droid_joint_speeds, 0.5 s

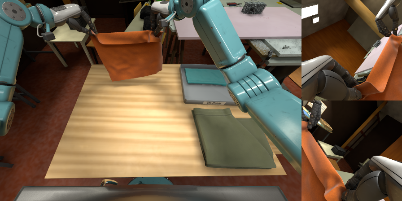R joints 76 9 -39 80 35 -69 14, 681 -17 1063, 33 19 -93, 80 47 38, 0, tips 16 37 125, 21 50 126, 5 51 126. L joints 64 37 -22 81 75 -58 -24, 681 245 1062, 43 -33 -84, -66 52 -54, 0, tips 15 -39 126, 21 -53 126, 5 -49 127. Torso joints 258. Base. Head 0 55. Camera 160 0 1302, 57 0 -82, 0 -100 0

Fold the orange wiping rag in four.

[-0.14, 0.04, -0.02, 0.10, -0.05, 0.05, 0.03, 1.00, 0.000, 0.000, 0.000, 0.000, 0.000, 0.000, 0.000, 0.000, 0.000, -0.16, 0.03, 0.03, 0.09, 0.03, 0.07, -0.05, 1.00, 0.000, 0.000, 0.000, 0.000, 0.000, 0.000, 0.000, 0.000, 0.000, 0.000, 0.000, 0.000, 0.000, 0.00, 0.00]
